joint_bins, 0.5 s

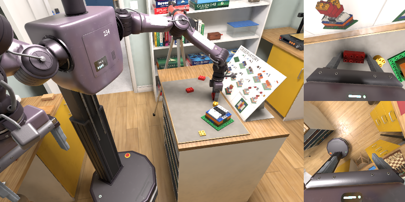R joints 29 137 -17 129 -77 43 115, 284 -418 1248, 0 0 -100, 0 -100 0, 110. L joints 78 48 -124 48 -50 20 -61, 517 499 848, 0 0 -100, 32 -95 1, 80. Torso joints 849. Base. Camera 595 -483 1557, -39 68 -62, 90 44 -8

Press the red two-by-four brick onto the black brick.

128 128 128 128 128 128 128 255 128 128 128 127 128 129 128 113 128 128 128 128
